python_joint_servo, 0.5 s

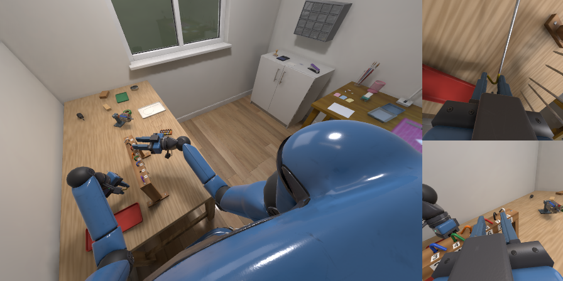R joints -7 17 91 75 -52 -68, 654 25 1002, 55 83 0, 83 -55 2, 35. L joints 1 20 99 14 -113 29, 554 177 852, 9 -21 -97, 41 -88 23, 26. Torso joints 615. Base. Head -33 50. Camera 95 -42 1537, 54 -35 -77, -54 -84 0
right.servo_j([-0.121, 0.290, 1.588, 1.315, -0.902, -1.193])
right.gripper.move(0.035)
left.servo_j([0.020, 0.341, 1.728, 0.236, -1.966, 0.513])
left.gripper.move(0.026)
torso.move(0.615)
base.move(0.000, 0.000, 0.000)
head.move(-0.575, 0.871)

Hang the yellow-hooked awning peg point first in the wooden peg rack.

right.servo_j([-0.087, 0.284, 1.608, 1.267, -0.899, -1.220])
left.servo_j([0.177, 0.399, 1.892, 0.804, -1.978, 1.211])
left.gripper.move(0.000)
